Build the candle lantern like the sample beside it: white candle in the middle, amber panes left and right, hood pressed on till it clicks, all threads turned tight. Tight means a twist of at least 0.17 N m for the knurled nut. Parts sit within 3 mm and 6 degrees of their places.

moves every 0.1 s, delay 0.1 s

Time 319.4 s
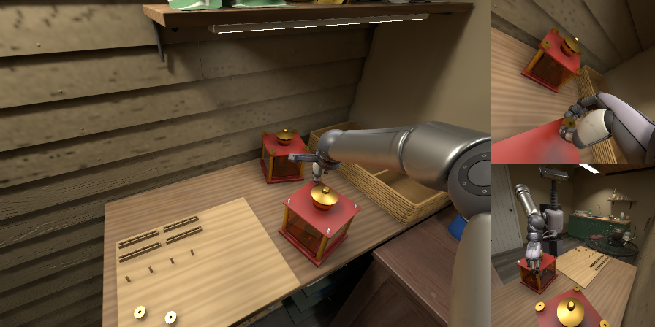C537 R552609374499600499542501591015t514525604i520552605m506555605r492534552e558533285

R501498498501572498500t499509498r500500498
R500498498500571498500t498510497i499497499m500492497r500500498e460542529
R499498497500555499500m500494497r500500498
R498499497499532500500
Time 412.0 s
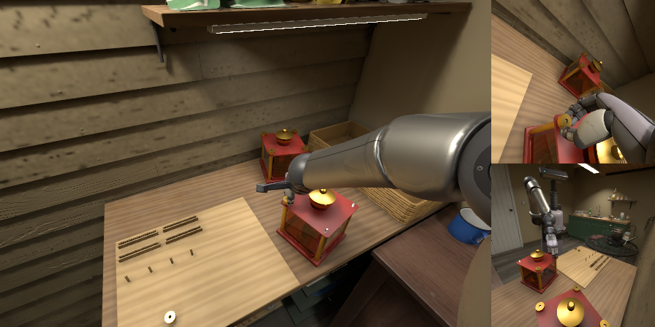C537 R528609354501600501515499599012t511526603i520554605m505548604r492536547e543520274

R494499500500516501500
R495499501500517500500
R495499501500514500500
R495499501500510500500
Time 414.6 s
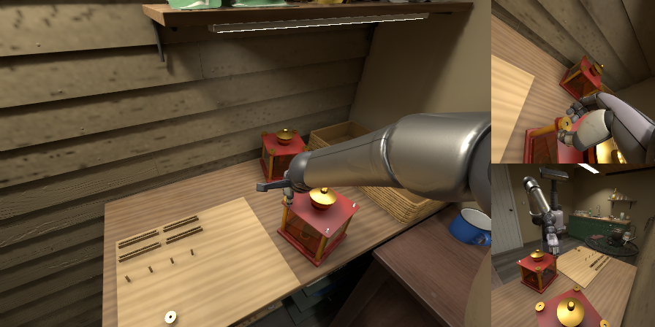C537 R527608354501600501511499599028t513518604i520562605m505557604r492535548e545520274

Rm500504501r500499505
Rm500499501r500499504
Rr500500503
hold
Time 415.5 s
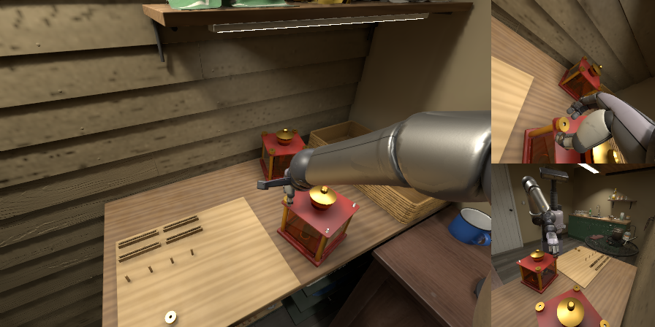C537 R528605354501600501511499599034t513516604i520562605m505562605r492534555e547519272

hold
hold
R499498499
hold
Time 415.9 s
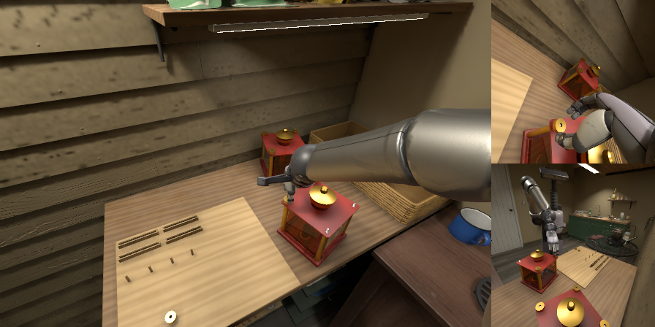C537 R528604354501600501511499599034t513516604i520562605m505562605r492534555e548519272

hold
hold
R499504500499500500500
R499509500
R499513500499500501500
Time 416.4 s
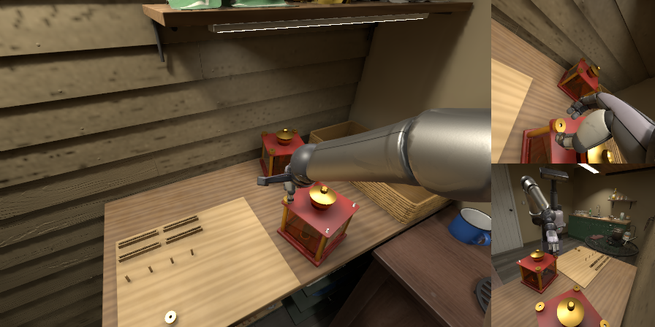C537 R528604354500600500511500599034t513516604i520562605m505562605r492534555e548520273

R499514499
hold
R499505499
R499501499
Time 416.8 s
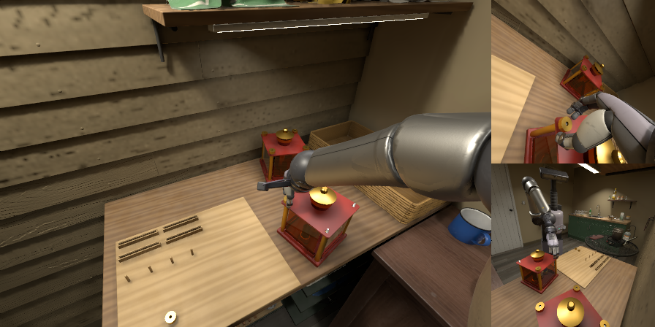C537 R527608354500600500511500599034t513516604i520562605m505562605r492534555e546520274

hold
hold
hold
R499499500500496499500t500506499i500497499m500497499
R499499499500481499500t500502500i500499500m500499500e537510502
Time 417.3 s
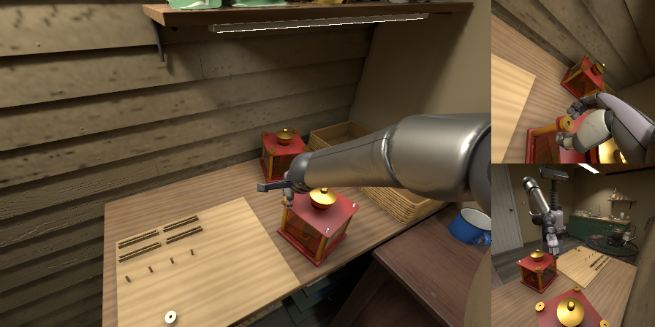C537 R527609354500600500510500600033t513517604i520562605m505562605r492534555e546520274

R499499499500463500500t500507499i500497500m500496499
R500499499500449501500t500499501i500501501m500501501
R501499500500443501500
R502498501501442500500i500501500
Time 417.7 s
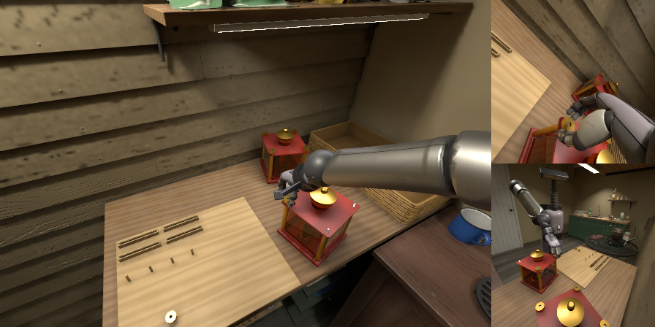C537 R526609354500600499462501592029t513519604i520561606m505561605r492534555e572533276

R502498500501445501500t500504500i500495500m500496500
R502498500502461501500t500506500i500494500m500494500
hold
R499498499501493500500t500505500i500494500m500494500
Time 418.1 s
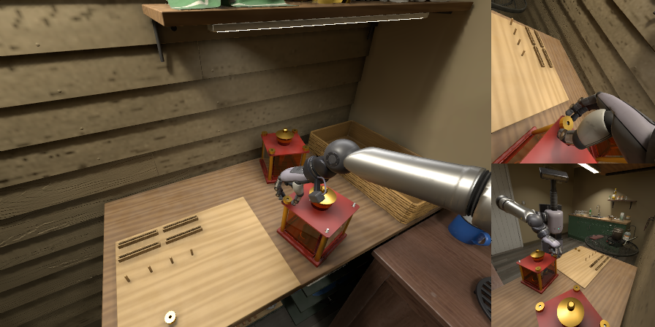C537 R527609354500600500424500565022t513522605i520557606m505557606r492534555e583549279

Rt500504500m500495500
Rt500504499i500497499m500498499
Rt501513496i499494497m500495497r500500498
Rt502521492i499490496m500492495
R499499499t503522492i498489497m500491496r500500497
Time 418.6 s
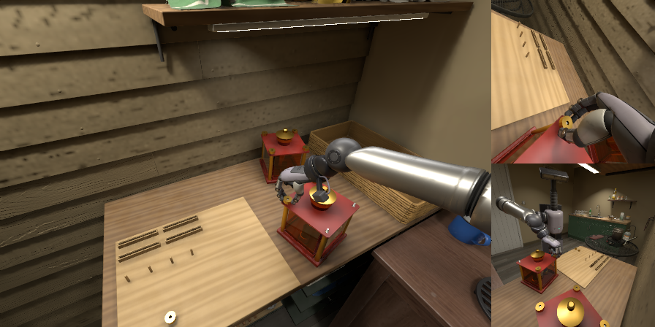C537 R527608354500600500422500562017t512525605i520554605m505553605r492534554e584550279

Ri498487496m499490496
Rr500500498
R498498499500504500500t503521492r500500498
R499498499500512500500r500500498
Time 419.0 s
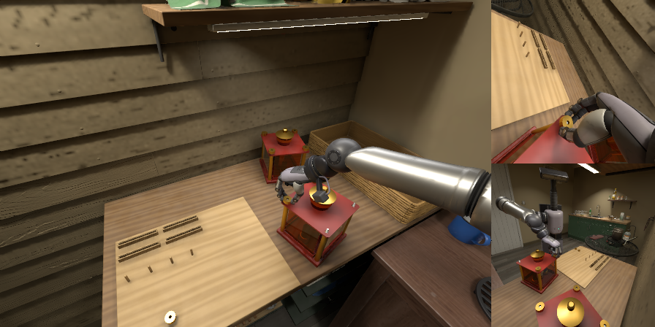C537 R527608354500600500422500563015t512525604i520554605m504552605r492534551e584550279

R499499499500519500500
R498499499500523499500m500492497r500500498e491478493
R498499499500524499500
R499499500500524500500
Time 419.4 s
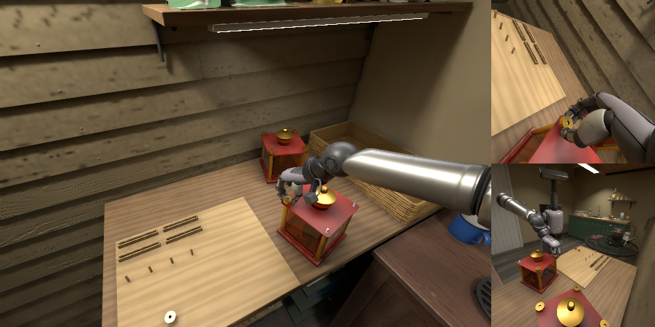C537 R527608354500600500436500577015t510526604i520553605m504552605r492534549e582545278

R499499500500524500500t507522491i498489496m500491496r500501499
R499499500501524500500
R499499500500524500500t510522492i498490497m500490496r500501499
R499499499500525500500
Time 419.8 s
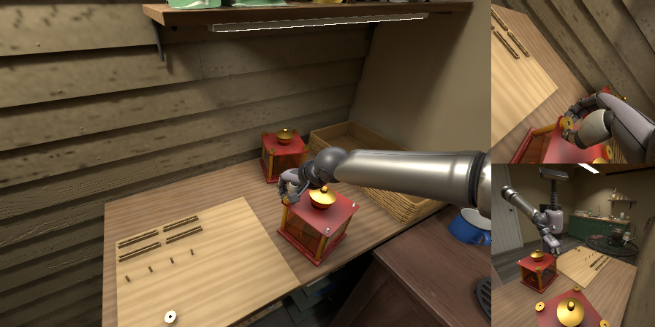C537 R527608354500600500459500591014t506526603i520552605m505553605r492535548e575536276

R500499499500522500500t513522492r500501499
R499499499500517499500
R499499499500512499500t515521492i498489496m500491496
R499499499500510500500t515520493m500493497
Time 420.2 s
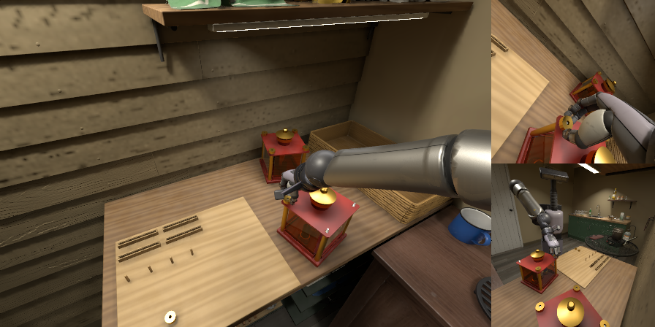C537 R528608354500600500483500598013t505527603i521553605m505552605r492536547e562526275

R498499499500509500500t516518493i497490496
R498499499500509500500t516517494m500494497
R495498498500508500500t514516495i497488496m500497499e486494500
R495498499500508500500t514518493i498487495e487495500
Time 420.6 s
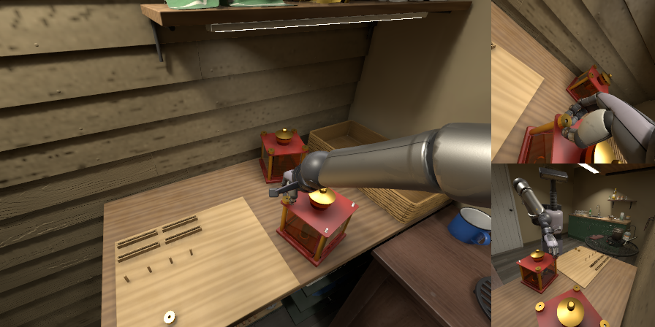C537 R528608354500600500492500600011t508528603i520554605m505549604r492536547e557524274

R495498499500508500500t515520492i498486495m500496498e487495500
R495498499500508500500e485495500
R494498499500508500500e485496500
R494498499500508500500e485496499
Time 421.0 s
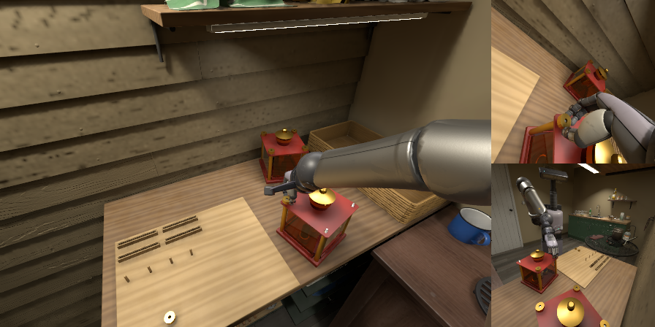C537 R528609354500600500501500600010t508528603i520554605m505548603r492536547e552522274

R494498499500511500500e481496499
R494498499500516500500t506519493i499487496m500495498e475495500
R493498499500518500500e474496500
R493498499500516500500e478497500
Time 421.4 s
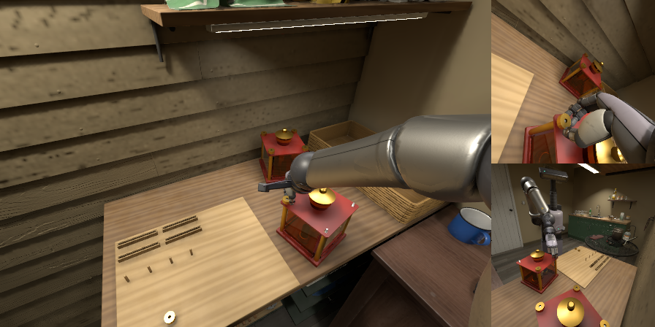C537 R528609354500600500518500598006t505531602i521553605m505546602r492536547e544520274

R494499499500512500500t508513496i497489497m500497499e485499500
R494499499500509500500t509509498i497491498m500498500e489500501
R494499499500508500500t509505499i498493498m500500501
R494499499500507500500t509503500i498494498m500501501
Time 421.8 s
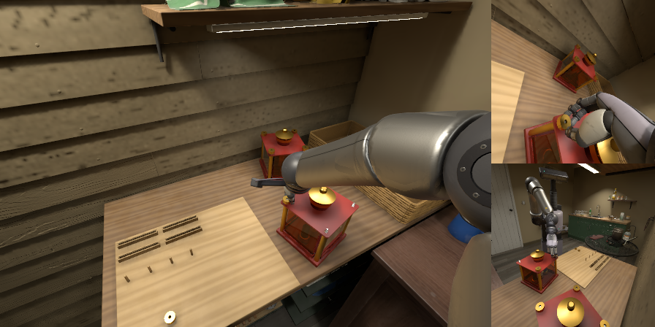C537 R528608354500600500530500595006t504531602i521553606m505547603r492536547e540520274

R494499499500506500500t509502501i498495499
Rt509501501m500501501r500500501
Rt510500501i499496499m500501501r500499502
Rm500502501r500499503
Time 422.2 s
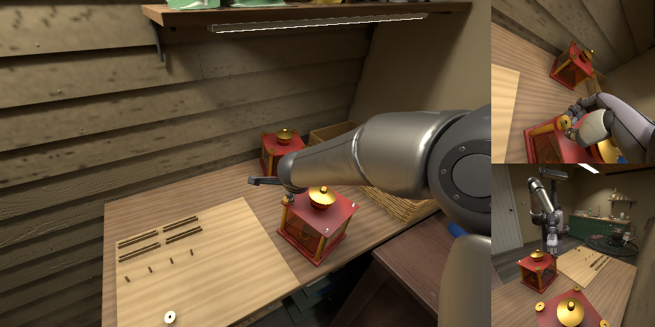C537 R528608354501600500535500594008t503530603i520553606m505548604r492536547e538520274

Rt510499501r500499503
Ri499496499r500500503
Ri499497499r500500502
Rt509497501i499500499m500503500r500500502
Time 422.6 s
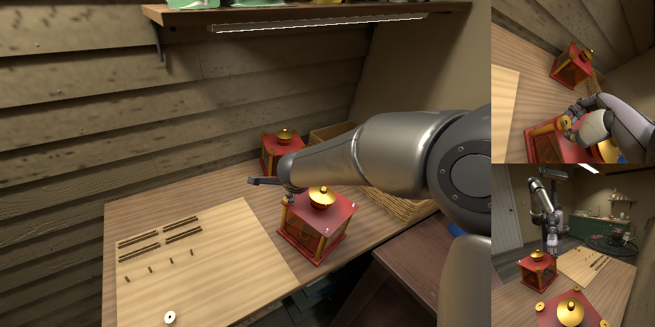C537 R528608354501600500535500594014t507526604i521554606m505551605r492535551e538520274

R496499499t506494500i499505499m500508500r500499503
R497497500t505492500i499508499m500511500r500499504
Rt503492500i500508500m500510500
R499497500i500505500
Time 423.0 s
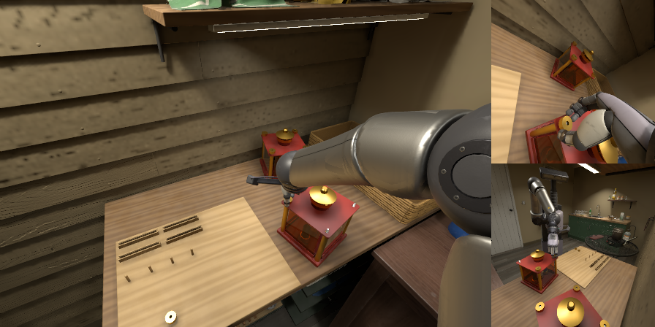C537 R528608354500600500535500594028t512519604i520560605m505559605r492534555e538520274

Rt500498500m500502500
hold
R499499499
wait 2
R500494499
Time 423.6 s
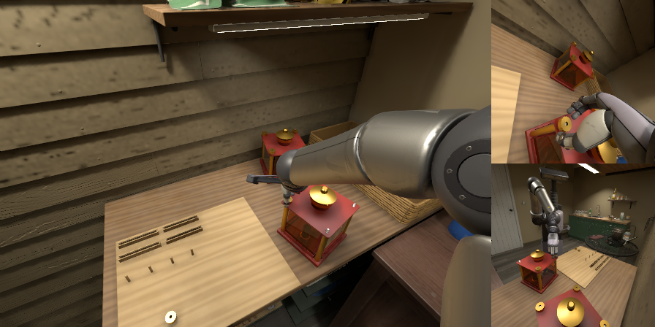C537 R528607354500600500535500594034t512516604i520563605m505563605r492534556e539520274

R499490499
R499488499
R499490499
R499493500
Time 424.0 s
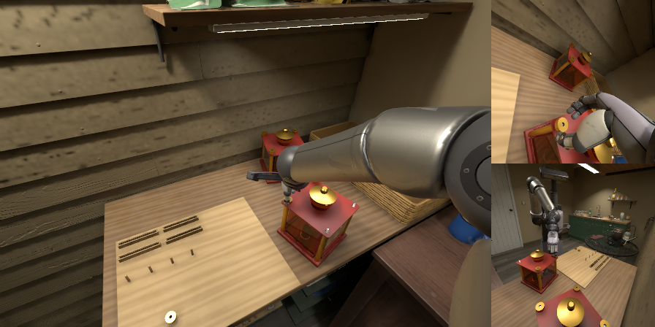C537 R527605354500600500535500594034t512516604i520563605m505563605r492534556e540519273

hold
R499498500
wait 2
R500504499
R500509500
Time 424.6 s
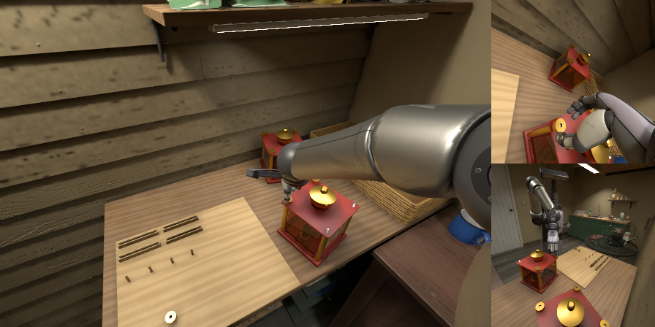C537 R527603354500600500535500594034t512516604i520563605m505563605r492534556e541519273

R499513500
R499513500
R499509499
hold
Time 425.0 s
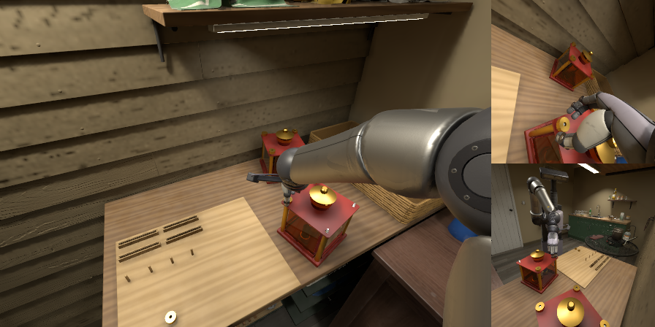C537 R528608354500600500535500594034t512516604i520563605m505563605r492534556e538520274

hold
R499500499
hold
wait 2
R499499500500500501500
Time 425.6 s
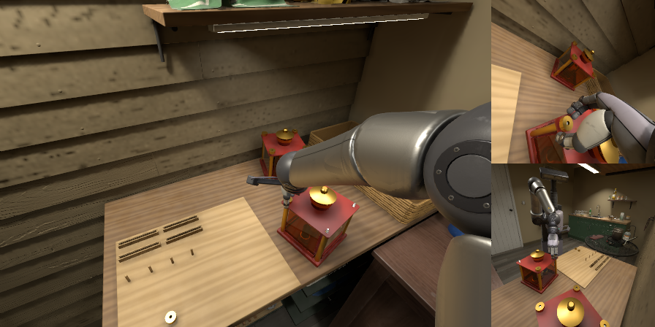C537 R528608354500600500535500594034t512516604i520563605m505563605r492534556e538520274

R499499500500496501500t501507499i500497500m500497499r500500499
R499499501500481501500t500501500i500498500m500498500e528502501
R499500500500464500500t501508499i500496500m500496499
R499500499500451500500t500498500i500500501m500500501
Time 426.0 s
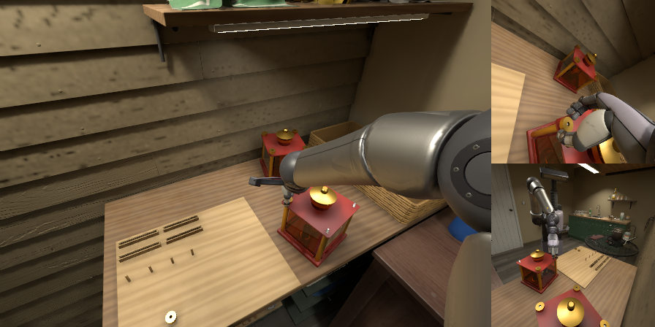C537 R528608355500600500524500597029t513519604i520561605m505561605r492534555e541520275

R499500499500445501500i500501500r500500501
R500499500500444501500t499496501
R501498501501446501500t500502501i500494500m500496500
R503498500501462500500t500509501i500495500m500494500
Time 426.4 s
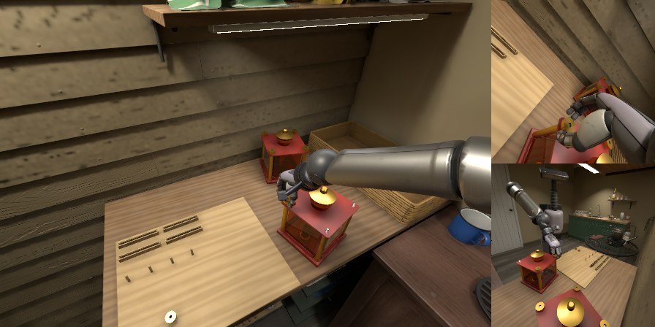C537 R526609354500600499464501593031t513518604i520561605m505561606r492534556e568530276

R502498500t500505500i500495500m500494500
Rt500501500i500494500m500494500
Rt500504499i500498500m500498499
R499499500500501500500t500512497i499496499m500497498r500500498
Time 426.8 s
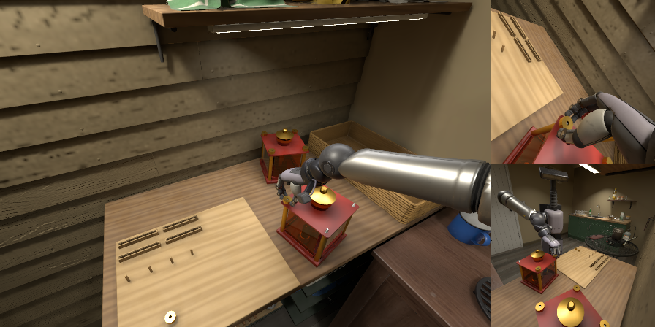C537 R527609355500600499441500581020t513521605i520553606m505553606r492534556e581543277

Rt501520493i499493497m500494496
Rt502524491i499490496m500491496r500500497
Rt502522492
Rt502522492i498489496m500491496r500500498
Rr500500498
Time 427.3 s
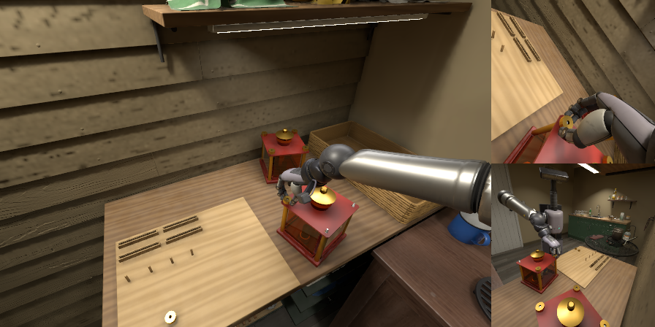C537 R527609354500600499442501582016t513524604i520553605m506553604r492534552e580542277

R498498500501504500500r500500498
R498499500501511500500r500500498e492489498
R498499500500517500500
R498499500500520500500t505522492r500500498
R498499500500522500500
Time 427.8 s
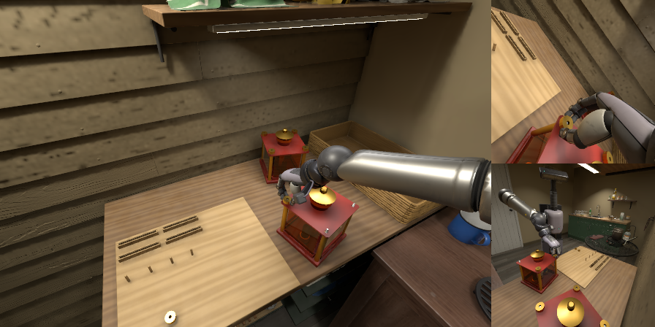C537 R527609354500600500450500587016t511524604i520553605m506553604r492534550e578539277

R499499500500522499500
R500499500500523499500t505523492i499492498r500501499
R500499500500523500500
R501499500500523500500
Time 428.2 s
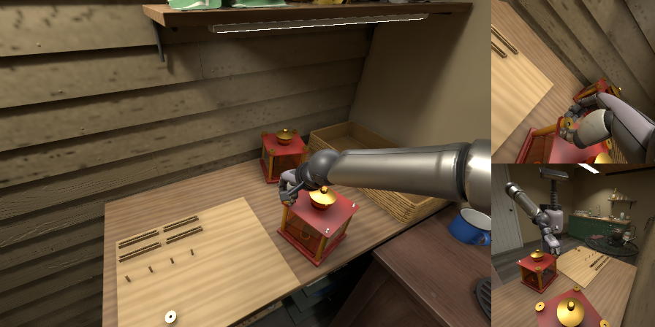C537 R527609354500600499476501597015t511524604i520551605m506554604r492534548e565528276

R501499501501522500500t507522492m498489496r500501499
R501499501501520499500
R501499501501516499500
R501499501500512499500t510522492i498493497r499501499
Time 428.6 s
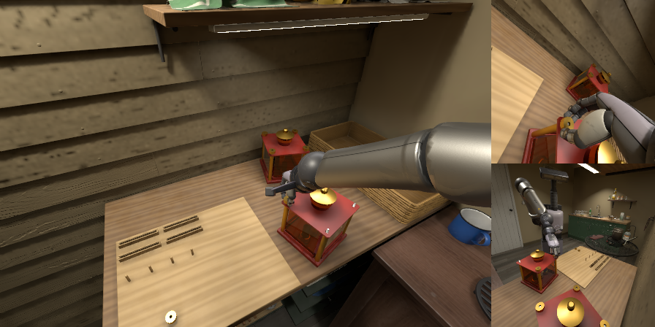C537 R527609355499600500500500600014t509525604i521551605m504553605r492535547e552522275

R501499501500509500500
R502499501500508500500
R502499501500508500500t512523491e493499500
R502499501500508500500
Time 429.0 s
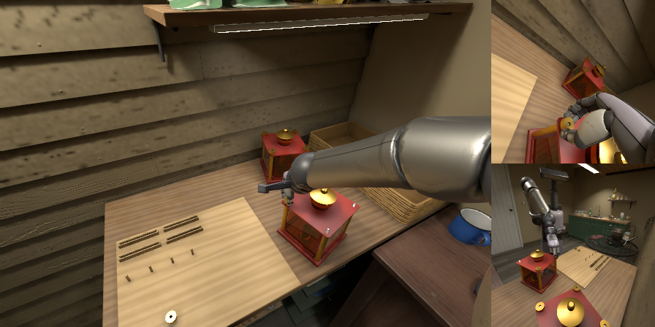C537 R527609354499600500509500600014t508525604i521550604m504553605r491536547e549521275

R500500500500500500500
hold
Rt513522491i497492497
hold
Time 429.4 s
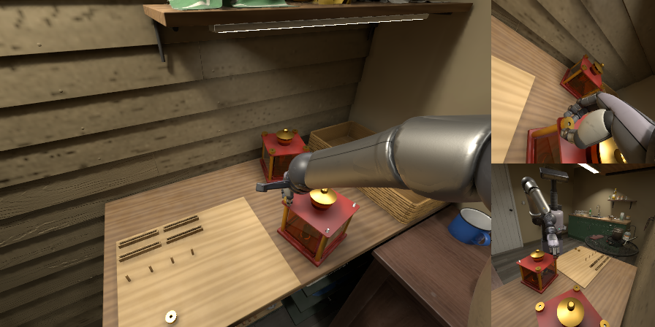C537 R527609354499600500511500599014t509525604i521551604m504554605r491536547e548521275

hold
R500500500500487500500
R500500500500475500500t510517495i498494498m501492497
R501499501500471500500t503506499i499498499m500497499
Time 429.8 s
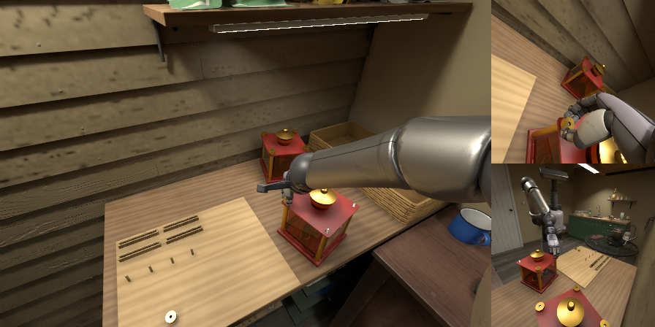C537 R527609354499600500504500600015t511525604i520551605m504554605r491536547e554522275

R500499501500477500500t498499500i500501500m500501500
R499498500500485500500t497498500i500501500m500503500
R499498500500490500500t497497499i500502500m500504500
Rt498497499i500504500m500505500
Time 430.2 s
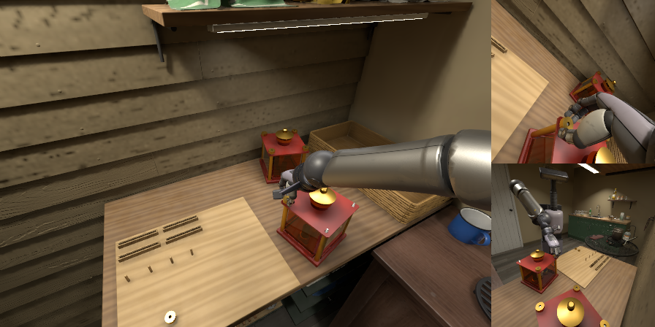C537 R527608354499600500479500598019t512522605i520553605m504555605r491536547e564527275

Rt500494499i500507500m500505500r500499504
Rt502496500i500507500m501504500r501498505
Rr501498506
Rr500499504
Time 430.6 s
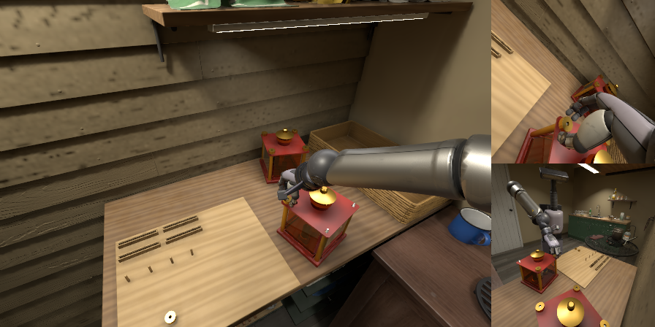C537 R527608354499600500474500597030t511517604i520559605m504560605r491535550e567529275

Rt501500501r500500504
R498495499
R498489499500499500500
R495482496500496500500t500498500i500502500m500503500
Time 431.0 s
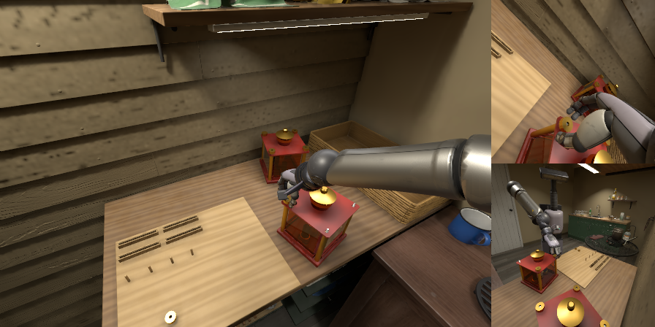C537 R527608354499600500475500597032t512517604i520561605m505561605r492534555e567529275

R491478490500492500500
R484481483500487500500
R478489477500481500500
R474498473500477500500
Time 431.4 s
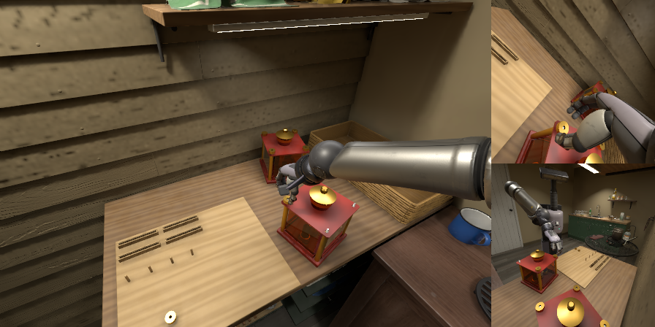C537 R524601351499600500465500594036t512515605i520563605m505564605r492534555e572529272

R473505472500476500500
R472510472500475500500
R472512471500475500500e513517507
R472514471500475500500e512519509
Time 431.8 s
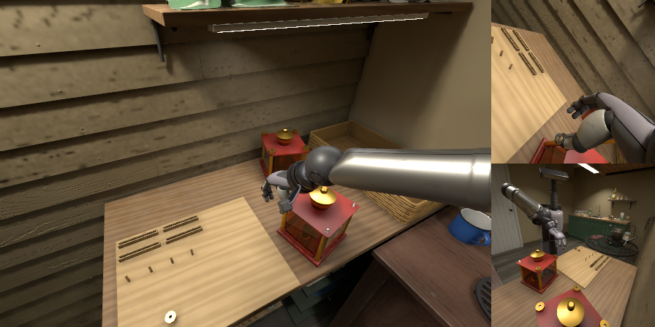C537 R515603342499600500440500580036t512515605i520563605m505564605r492534555e577534273

R472514471500475500500
R472515471500475500500
R471515471500475500500
R472514471500475500500
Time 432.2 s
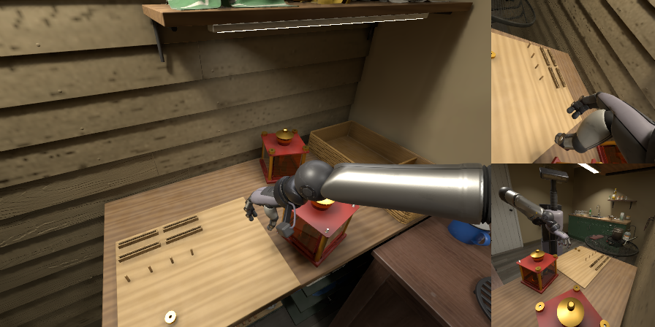C537 R506608332500600500420500559036t512515605i520563605m505564605r492534555e579540276

R472514471500475500500
R472514471500475500500
R472515471500475500500
R471515471499475500500
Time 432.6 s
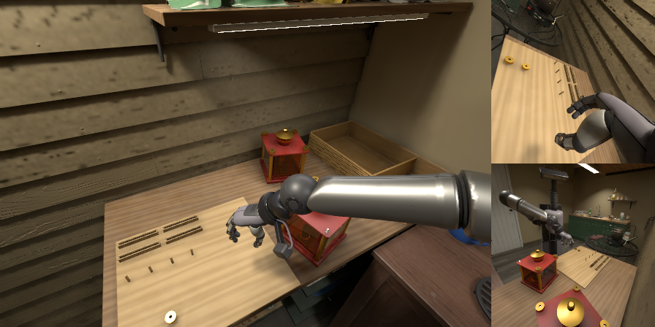C537 R498613324500600500407500537036t512515605i520563605m505564605r492534555e578543280

R472515471499476500500
R472514471500476500500
R472514471500476501500
R472514471500475501500e483520521
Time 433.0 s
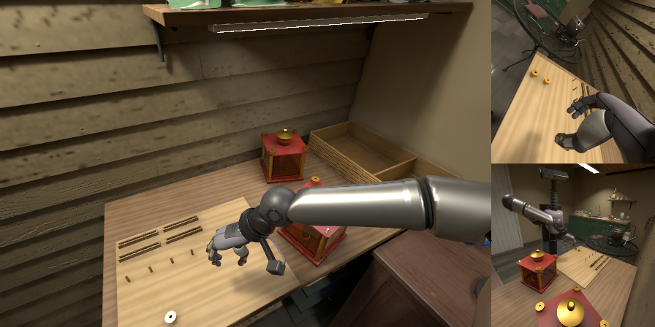C537 R488618315501600500400501509036t512515605i520563605m505564605r492534555e575548286

R472515471500475501500e481521521
R472515471500475500500
R472514471500475500500
R472514471500475500500
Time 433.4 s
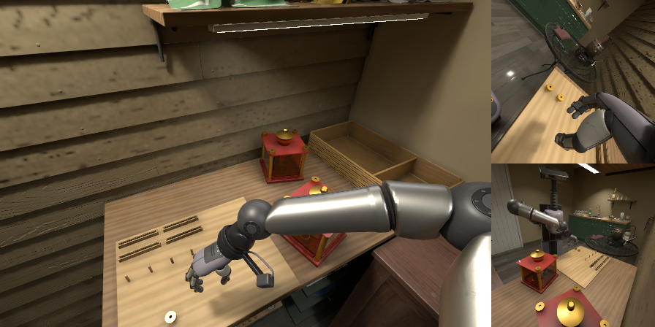C537 R478624304500600500403500477036t512515605i520563605m505564605r492534555e566555295

R472514471500475500500
R472515471500475500500
R472515471500476500500
R474515472500477501500
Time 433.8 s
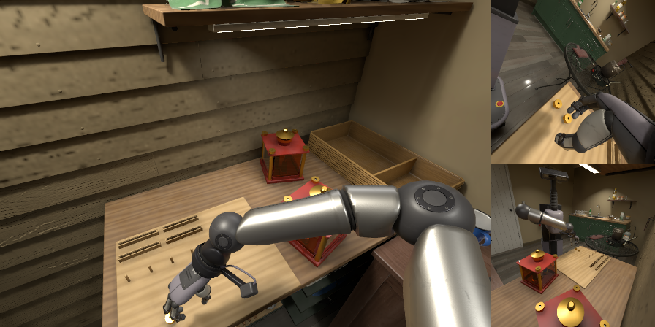C537 R470628296500600500412500453036t512515605i520563605m505564605r492534555e558559300

R476514474500479501500
R481514480500483500500
R488515487500489500500
R494514493
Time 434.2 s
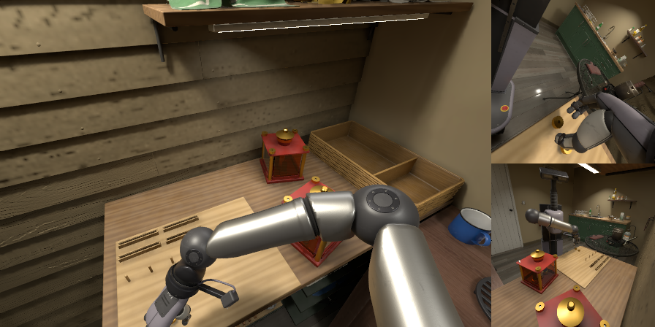C537 R461634287500600500428500431036t512515605i520563605m505564605r492534555e545566304

R498510497
R499505499
hold
hold
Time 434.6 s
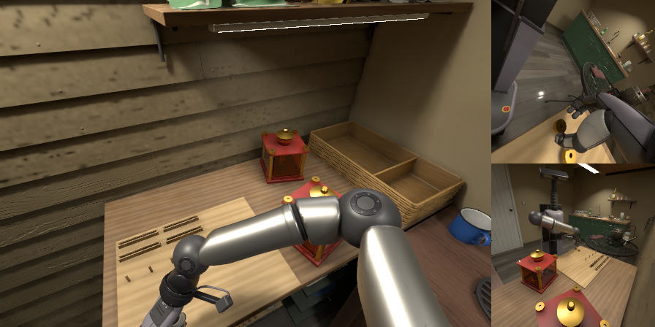C537 R460637286500600500430500429036t512515605i520563605m505564605r492534555e544567304

hold
R500504500e501507501
R500508500
R500511500
R500511500t500505500i500497500m500497500
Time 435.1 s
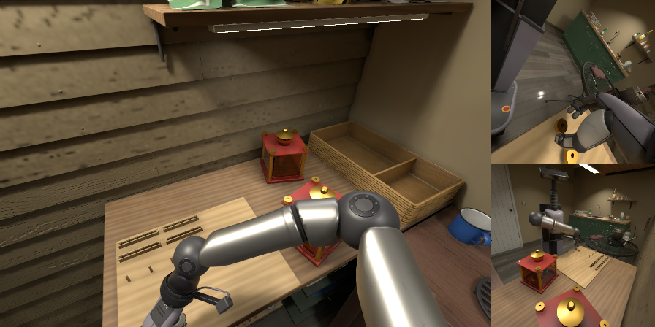C537 R460639286500600500430500429036t512515605i520563605m505564605r492534555e544569304

R499509500t500506500i500496500m500496500
R499506500
Rt500505500i500496501m500496501
R500502499t500504500i500496501m500496501
